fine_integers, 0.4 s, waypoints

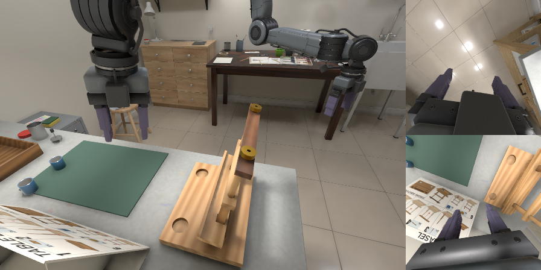R 412 -390 306, -9 -11 -99, 26 96 -13, 56. L 443 336 168, 0 0 -100, 0 -100 0, 94. Base. Camera 776 -413 513, -73 39 -56, 49 87 -4
41183,-38985,30605,-4105,-30335,1845,5576,44307,33628,16849,31403,-2,-2,9400,0,0,0

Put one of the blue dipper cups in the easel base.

31550,-48570,25036,-1109,-30828,1339,5576,44359,33676,16885,31416,3,2,9400,9,9,3
